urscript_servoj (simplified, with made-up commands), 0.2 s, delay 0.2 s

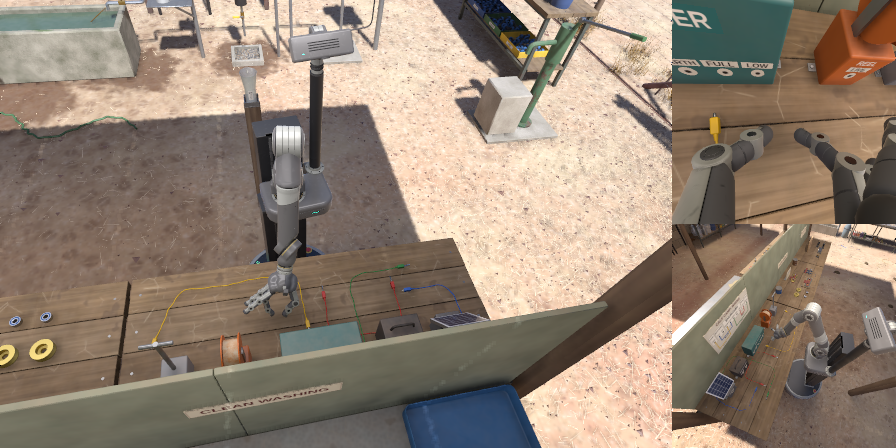R joints 9 23 -6 139 33 -18 64, 524 -167 99, 47 -29 -84, -26 -95 18, 28, tips 0 -27 176, 30 125 157, 0 24 178, -30 122 159. Torso joints 844. Camera 1230 -258 1554, -57 24 -79, 32 94 6
servoj([0.1532, 0.4006, -0.1085, 2.4280, 0.5782, -0.3160, 1.1101])
rq_move(209)
set_thumb([0.000, -0.027, 0.176])
set_index([0.030, 0.125, 0.157])
set_middle([0.000, 0.024, 0.178])
set_ring([-0.030, 0.122, 0.159])
set_torso([0.844])

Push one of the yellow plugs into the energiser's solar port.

servoj([0.2821, 0.5206, 0.1828, 2.5405, 0.4581, -0.7793, 1.5313])
set_ring([-0.030, 0.126, 0.156])
